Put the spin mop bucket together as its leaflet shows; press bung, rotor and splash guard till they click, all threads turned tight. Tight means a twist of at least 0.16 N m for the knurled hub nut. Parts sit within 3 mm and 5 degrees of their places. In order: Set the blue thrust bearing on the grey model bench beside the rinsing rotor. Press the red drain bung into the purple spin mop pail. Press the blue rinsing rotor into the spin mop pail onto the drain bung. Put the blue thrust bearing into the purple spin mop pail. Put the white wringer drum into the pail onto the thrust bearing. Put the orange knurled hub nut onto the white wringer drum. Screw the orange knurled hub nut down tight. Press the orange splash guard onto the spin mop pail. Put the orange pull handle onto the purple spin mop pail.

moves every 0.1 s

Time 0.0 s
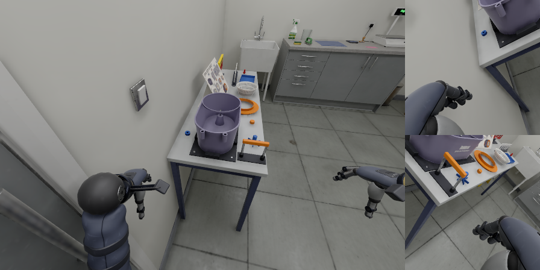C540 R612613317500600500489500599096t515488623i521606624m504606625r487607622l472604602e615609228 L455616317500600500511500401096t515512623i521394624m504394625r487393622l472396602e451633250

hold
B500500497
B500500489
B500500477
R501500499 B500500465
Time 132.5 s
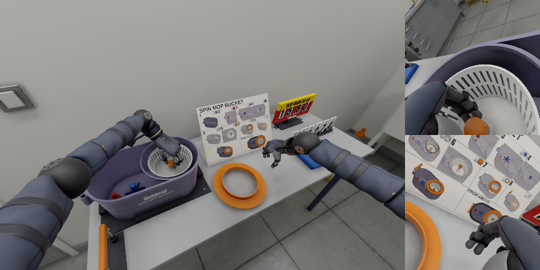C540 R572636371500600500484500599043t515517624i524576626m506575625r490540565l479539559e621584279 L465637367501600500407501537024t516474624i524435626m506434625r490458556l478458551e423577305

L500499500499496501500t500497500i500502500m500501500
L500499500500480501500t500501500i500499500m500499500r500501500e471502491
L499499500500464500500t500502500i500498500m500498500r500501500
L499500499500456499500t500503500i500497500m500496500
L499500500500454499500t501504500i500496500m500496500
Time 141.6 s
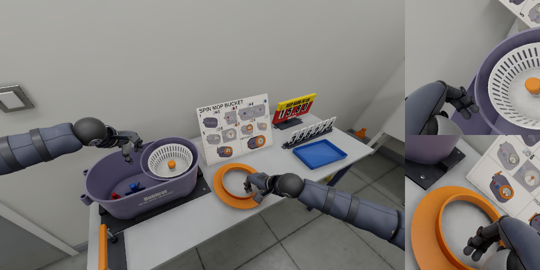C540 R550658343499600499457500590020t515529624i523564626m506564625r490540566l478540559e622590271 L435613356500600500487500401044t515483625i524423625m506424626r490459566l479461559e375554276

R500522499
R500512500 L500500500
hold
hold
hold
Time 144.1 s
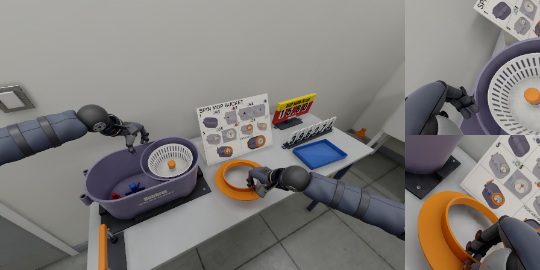C540 R550644343500600501457499590000t515544623i523557626m506557625r490540559l479540554e624587271 L439609365499600499467499406045t515484625i524423625m506423626r490459566l479461559e379553281

R496446501502496501500 L512486527501517500500
R493447501501495501500 L512487526501518500500
R490448501501495501500i495473486r500501498l500501498e502483510 L511488525500518500500
R485449501502495501500 L511488525500517500500
R480452502502495501500 L510489525500517500500
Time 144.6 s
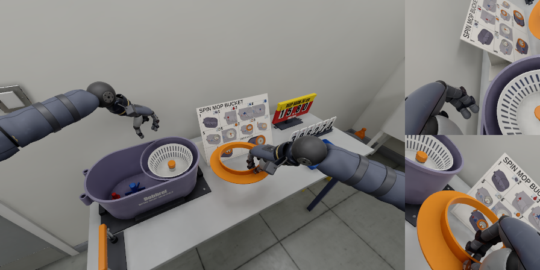C540 R545615343498600503449496586000t516544623i524557626m506556625r490541556l478541551e626577276 L445602380500600499438499421045t515484625i524423625m506423626r490459566l479461559e390553292

R473456503502495502500t506538475r499502499 L508491520500514500500
R467461505502495502500 L506493514501510500500
R459469505502495501500 L503495507501505500500
R453476506502495501500
R450486506502495501500
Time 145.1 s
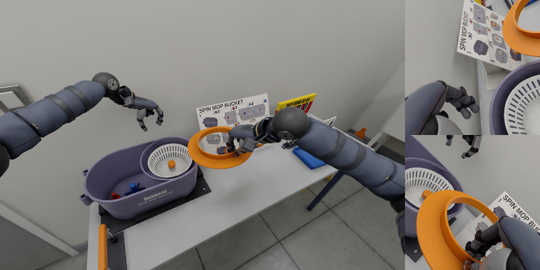C540 R524598346495600506441492580000t516544623i524557626m506556625r490543556l478542551e613580293 L448599385500600500429500430045t515484625i524423625m506423626r490459566l479461559e397554298

R448493506502495502500
R448500507502496502500
R449504507502496502500e460506525
R449508506502495502500
R450511506502495502500
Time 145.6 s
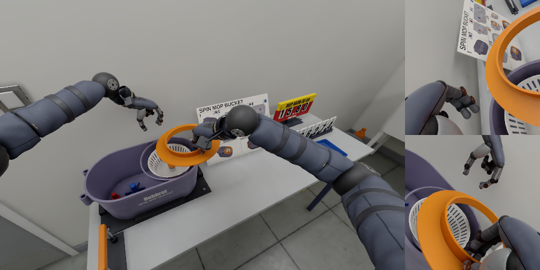C540 R496600350492599508434489575000t516544623i524557626m507556625r490543556l478542551e591584309 L448599385500600500429500430045t515484625i524423625m506423626r490459566l479461559e397554297

R453516506502495502500
R458521505502495502500
R474524503502497502500
R490523501t505538476i494473485m498476485
R499515500
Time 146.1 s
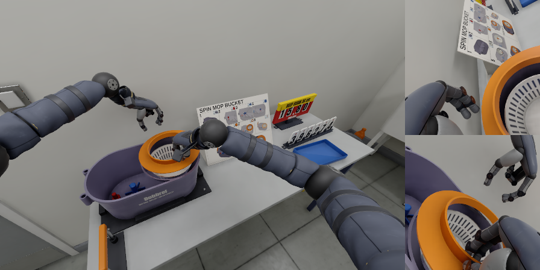C540 R480611352490599509430487571000t516544623i524557626m506556625r490543556l478542551e577591311 L448599385500600500429500430045t515484625i524423625m506423626r490459566l479461559e398554297

R501505499
hold
hold
R500503498501500503500 L500513499
R500508496502500505500 L500526499
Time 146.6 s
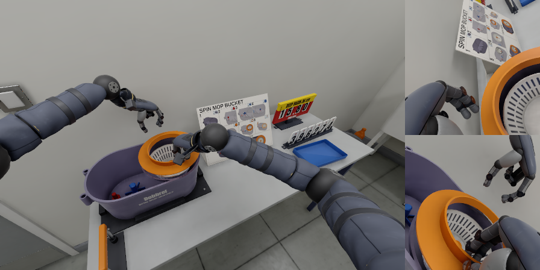C540 R480613351487599510431484570000t515543623i524557626m506556625r490543556l478542551e578592310 L448603385500600500429500430045t515484625i524423625m506423626r490459566l479461559e397555297

R501510497502500504500 L500531499
R500510499 L500528500e501512500
R500510499500500501500 L500526499e500509499
R500509499 L500523499
R500509500 L500520499
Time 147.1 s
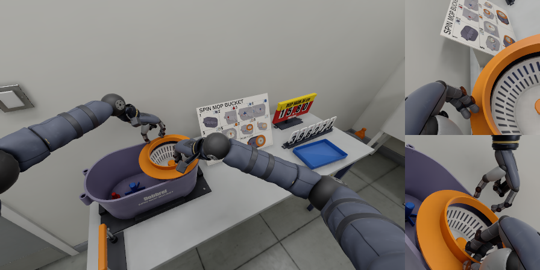C540 R480618351485598511431481570000t515543623i524557626m506556625r490543556l478542551e580596307 L448617384500600500429500430045t515484625i524423625m506423626r490459566l479461559e398562297

R500508500 L500516500
R500505499 L500510500
hold
Rt505537476i494473485m498476484 Lm500499500
hold
R500502500
R500504500 L500504499m500499500
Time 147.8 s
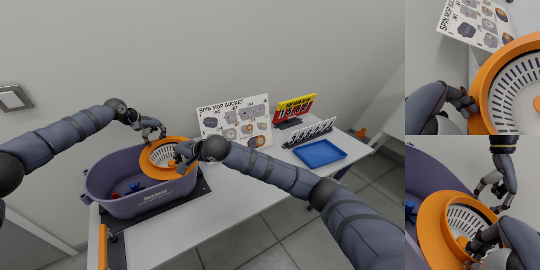C540 R480620351484598511431481570000t515543623i524557626m507556625r490543556l478542551e580597307 L448620385500600500429500430046t515484624i524423625m506423625r490459566l479461559e398564298

R500506500 L500506499
R500509500 L499508500t500499500i499499500m500499500
R500511500t505536477 L499510500
R500512500 L499511500
R500512500 L499512501t502500500
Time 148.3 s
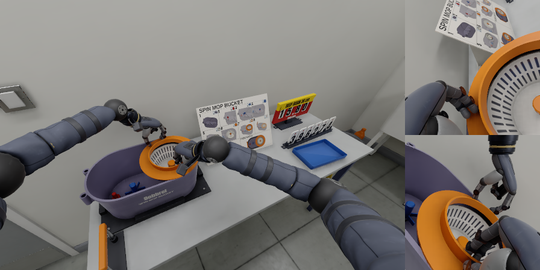C540 R480620352484598512432480570000t515544622i524557626m507557625r490543556l478542551e579598307 L447621385499600500429500430046t514484624i523423625m506422625r490459566l479461559e398565298

Rt507540473i495474487m498478486
hold
Li500499501
R500512501 Lt503499501
R500511501 L498511500m501500501
R500504501 L498506500i501498501
R500497501e501494503 L499501500t504499500
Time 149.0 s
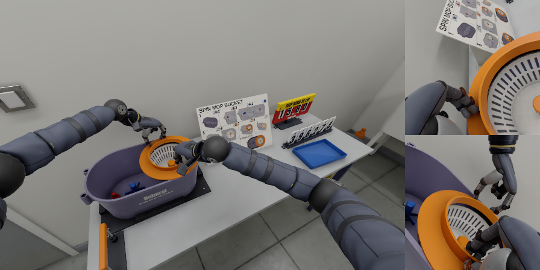C540 R480620351484598512431481570000t515545622i523558626m506557625r490543556l478542551e580598307 L448620385500600501429500430046t514483625i523423626m507422626r490459566l479461559e398564298

R500496501500500500500 L499496500499500500500m500501500
R500496500 L500492500t501500500
L501492499t498501500i500500499
L500495499
hold
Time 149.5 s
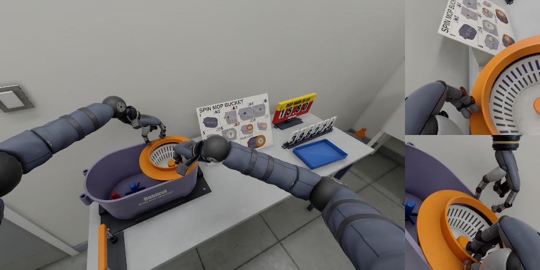C540 R480620350484598511431481570000t515544623i523557626m506557625r490543556l478542551e580597306 L448618384500600500429499430045t516483625i524422625m507423626r490459566l479461559e398563297

hold
hold
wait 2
L501499498
hold
hold
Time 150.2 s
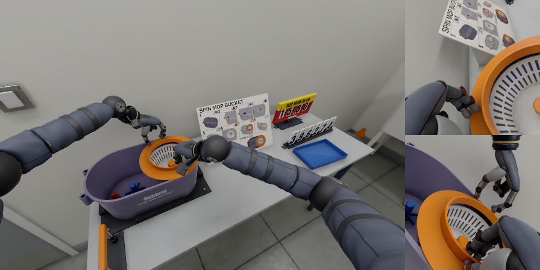C540 R480620351484598511431481570000t515544623i523557626m506557625r490543556l478542551e580597306 L448618384500600500429500430046t515484625i524422625m507423626r490459566l479461559e398563297

hold
R501499499t503522489i498486494m499488494 L500487499
R501500499500501500500t500501500i500499500m500499500 L500474496
Rt500499500i500502500m500501500 L497471484500502499500e484484490
R500500499500502500500t500498500i499503500m500503500 L493477469499504499500
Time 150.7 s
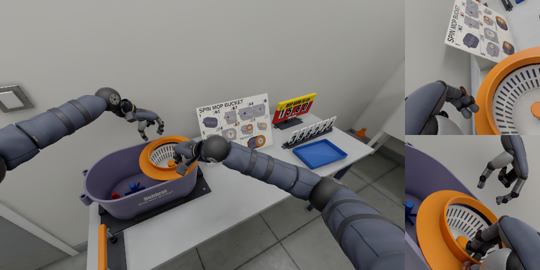C540 R480620351484598512432481571002t515542623i524560627m506559626r490543556l478542551e580597306 L446608380500600500428500431046t515484625i524422625m507423626r490459566l479461559e394559295

Rt500497499i499503499m500503499 L488486457498505499500
R500498499500502499500t500490500i500506499m500507499r500499502l500499501 L487495450498505498500
R500487499t500480501i500513500m500515500r501497503l501497503 L487502446498506498500
R502473498499502499500t500481502i501513500m500513500r500498506l501498505 L487506446497506498500e468501461
R513463495496505496500r500499504 L487508446497505498500e473500463
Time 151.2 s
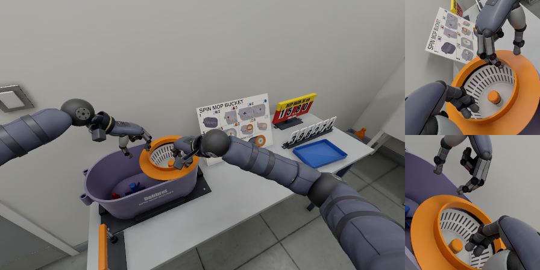C540 R481612350486598511435483574036t515523624i523573626m506574625r490540560l479539555e579595308 L440607353503600496421500438046t515484625i524422625m507423626r490459566l479461559e377558277

R524460492494509494500i500503500l500500502 L487510446497505499500e474502459
R534463488494510493500t500498500r500500502l500500502 L487512446498506499500e477503458
R538468486493509493500r500500502 L488512447498506498500e481502459
R532475488494508494500r500500502 L488512447497506498500
R522482493496506496500r500500502l501500502 L487513447497506499500
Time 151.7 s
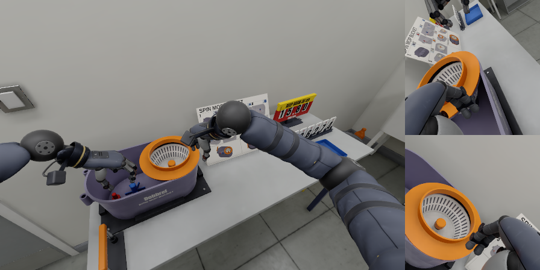C540 R498595344498600502447497585040t515520624i523574626m506575625r490540563l478539557e584583312 L433614324505600493415500447046t515484625i524422625m507423626r490459566l479461559e365559255

R511491497497503497500r500500502 L487512448497505499500
Rr500500502 L487511448497505499500
R500500500r500500502l500500501 L487510448497506499500
L488509450498506499500
L491507459498504499500
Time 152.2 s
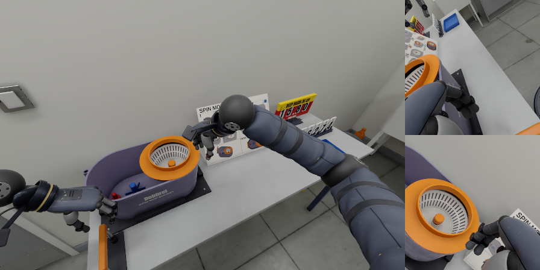C540 R500594344500600500448500586040t515520624i523574626m506575625r490540566l479539559e585581313 L427619296506599489410500456046t515484625i524422625m507423626r490459566l479461559e360556230

L494505471498503499500
L497503485
hold
hold
hold
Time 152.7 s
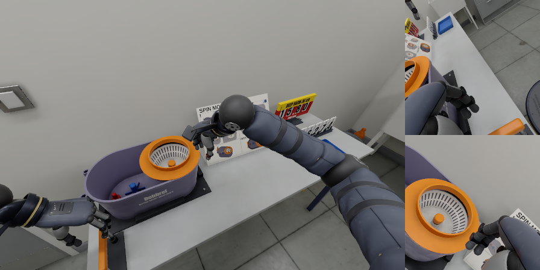C540 R500594344500600500448500586040t515520624i523574626m506575625r490540566l479539559e585581312 L426620290506599487410500457046t515484625i524422625m507423626r490459566l479461559e360555223

hold
hold
L499500501
hold
hold
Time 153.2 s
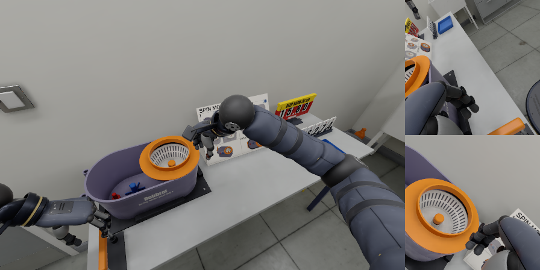C540 R500594344500600500448500586040t515520624i523574626m506575625r490540566l479539559e585581313 L426620290506599487410500457046t515484625i524422625m507423626r490459566l479461559e360555223

hold
L501511499t500496500i500504500m500505500
L502523499t500495500i500505500
L501531500500501501500t500495500i500505500m500505500
L501533500t500495499i499502500m499503499
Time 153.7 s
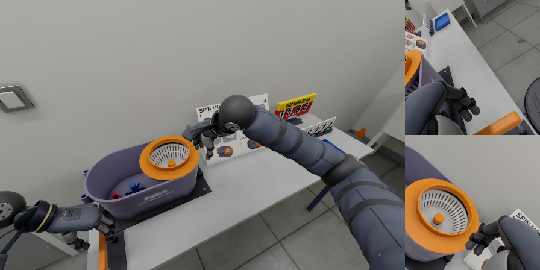C540 R500594344500600500448500586040t515520624i523574626m506575625r490540566l479539559e585581313 L426630290505599487409499458036t515479625i524427625m507428626r490459566l479461559e360556226

L500529500t501485497i499507499m499508498r500500498l500499498
L500522499t500496499i500502500m500502499r500501500l500499500
L500511500t499503501i500500501m500498501l500500501
Li500497501
L500500500i500499500r500500501
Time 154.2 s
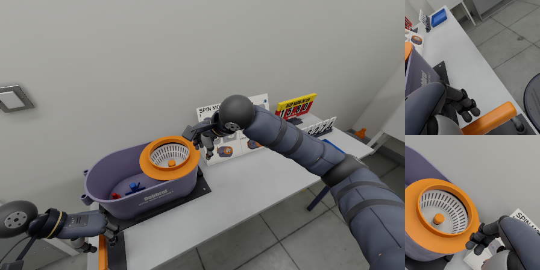C540 R500594344500600500448500586040t515520624i523574626m506575625r490540566l479539559e585581313 L426638290505599487409499458033t515477625i523429626m506429626r490460566l478461560e360559229

Lt500502500m500499500
Lt500495500i500506500m500505500
Lt500494500i500505500
Li500505500m500506500
Lt500495500i500506500m500506500
Lt500496500m500506500
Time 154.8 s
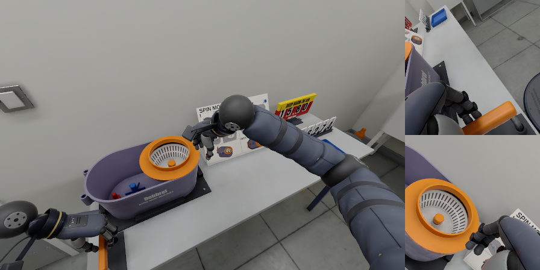C540 R500594344500600500448500586040t515520624i523574626m506575625r490540566l479539559e585581313 L426638290505599487409499458019t515470625i524437626m506437626r490460566l478461560e360559229

Lt500496500i500506500m500506500
Lt500495500i500506500m500506500
Lt500498499i500502499m500502499
Lt501491498i499503499m500503498r500500499l501500499
Lt502484495i499506498m500506497r500500497l501500497
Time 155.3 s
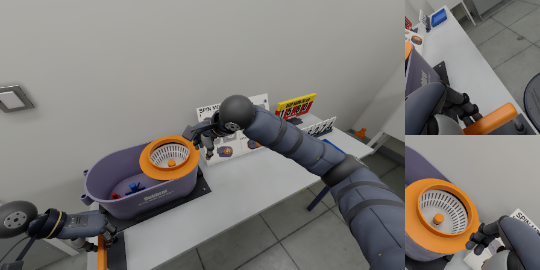C540 R500594344500600500448500586040t515520624i523574626m506575625r490540566l479539559e585581313 L426638290505599487409499458014t515469625i524440626m506440626r490460566l479461559e360559229

L501498500t502481494i499508497m500508496
L501487500i499509497r500500497l501500497
L500473500t501482494i498510497m499510496r500500497l501499497
L500459500i498510497
L499450501r500500497l500500498
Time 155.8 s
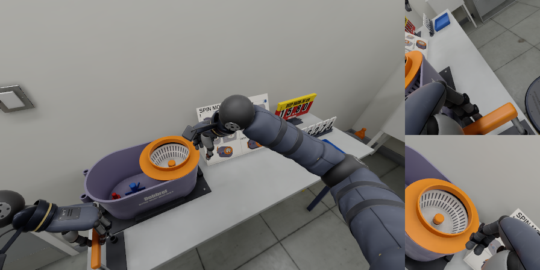C540 R500594344500600500448500586040t515520624i523574626m506575625r490540566l479539559e585581313 L426625290505599487409500458013t515468624i524440626m506440626r490460561l479460555e360556226

L497447503t502482494r500500497l500500498
L496448506
L493450511
L489452516r500499498l500499498
L485457523
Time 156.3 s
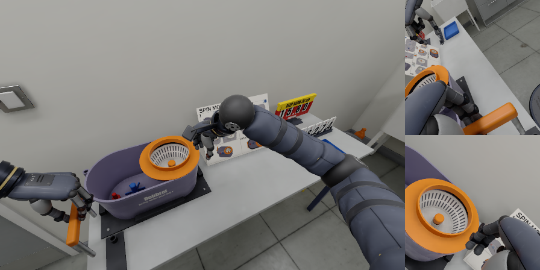C540 R500594344500600500448500586040t515520624i523574626m506575625r490540566l479539559e585581313 L422597296505599488409500458013t515468624i524440626m506440626r490460558l479460552e360554224

L480464529
Re500501500 L476474536500500501500r499499499l500499499e500499529
L473485541e502498532
L472493543e503499534
L471501543r500498500e506501534
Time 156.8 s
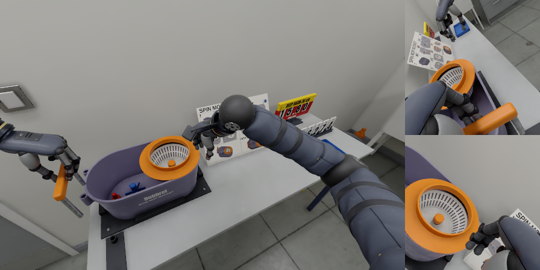C540 R500594344500600500448500586040t515520624i523574626m506575625r490540566l479539559e585581313 L408587317505599487409499458013t515468624i524440626m506440626r490459556l478459551e361553240

L471504542500500501500e507501535
L472505540e508501534
L478504533e507501528
L485503523e506501521
L492501512501500502500e505500511
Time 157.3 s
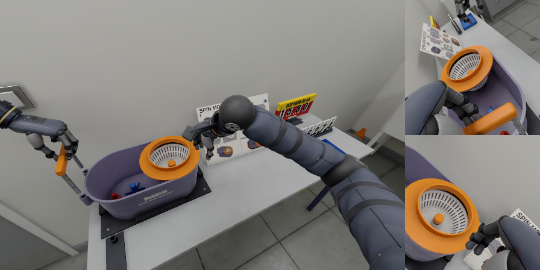C540 R500594343500600500448500586040t515520624i523574626m506575625r490540566l479539559e585581312 L396589334504599487409498458013t515468624i524440626m506440626r490457556l478459551e365554256

Le501499503
hold
L501500499500500500500
L500501499
L500508500500500498500
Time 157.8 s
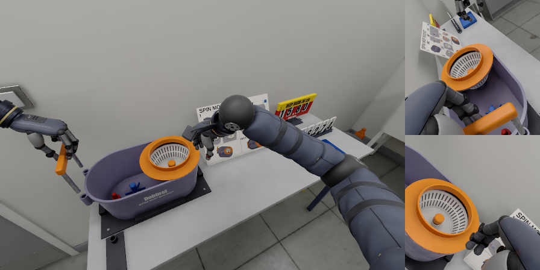C540 R500594344500600500448500586040t515520624i523574626m506575625r490540566l479539559e585581313 L396590334504599487409498458013t515468624i524440626m506440626r490457556l478459551e365554257

L500515500500500497500
L500516499
L500513499
L500512500
L501515500
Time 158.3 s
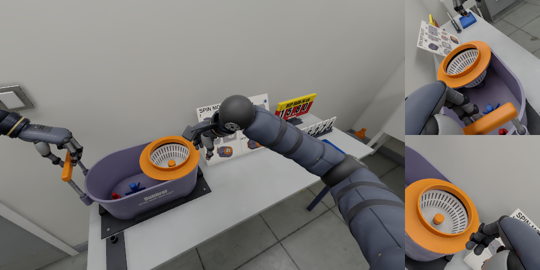C540 R500594344500600500448500586040t515520624i523574626m506575625r490540566l479539559e585581313 L396598334506599487409500458013t515468624i524440626m506440626r490457556l478459551e365556256

L501518500
L500519499
L499516500
L500512500
L501506500
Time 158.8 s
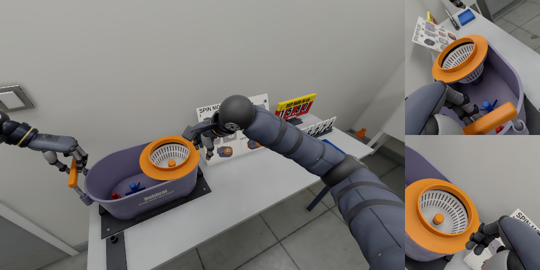C540 R500594344500600500448500586040t515520624i523574626m506575625r490540566l479539559e585581313 L396606335506599488409500458013t515468624i524440626m506440626r490457556l478459551e365559256

hold
hold
hold
L499502499499501500500t501491497i499505498m500505498
L499500499t499500500i500501500m500501500
L500500500500502500500t500501500i500498500m500498500
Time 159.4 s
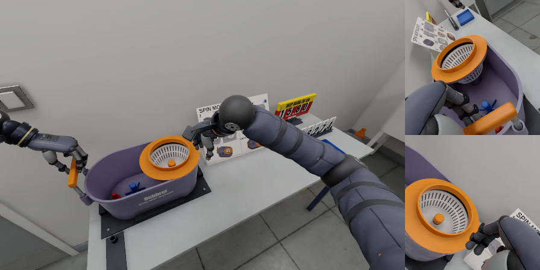C540 R500594344500600500448500586040t515520624i523574626m506575625r490540566l479539559e585581313 L395606334506599487409500459015t515470625i524440626m506440626r490457556l478459551e365559256

L501497500t500502500i500497500m500497500
L500487499t500503500i500496500m500496500
L501475497t500507500i500491500m500492500r500501502l500501501
L506473486t500514500i500485500m500485500r500502504l501502505e495489488
L513480473t500513500i500486500m500485500r500501503l501502505
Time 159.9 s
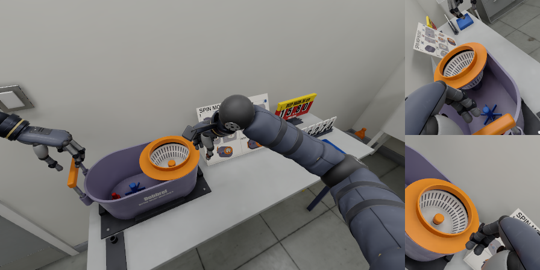C540 R500594343500600500448500586040t515520624i523574626m506575625r490540566l479539559e585581312 L397597330505599487408500460038t515480625i524427626m506427626r490459559l479460554e364556254

L518491461500499500500r500503504l501502504
L520500456500498500500r500501505l500500504
L517504461
L513504472r500499504l500500503
L507502486r500500502
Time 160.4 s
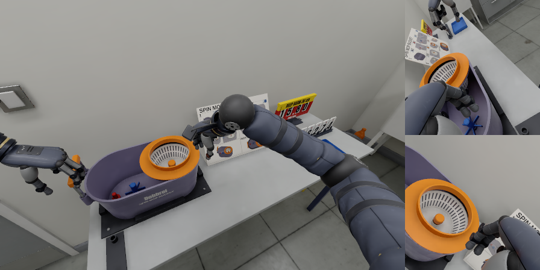C540 R500594344500600500448500586040t515520624i523574626m506575625r490540566l479539559e585581313 L406596312505599488409500459050t515486625i524421626m506420626r490460565l478461559e361555236

Lr500500501
hold
hold
hold
hold
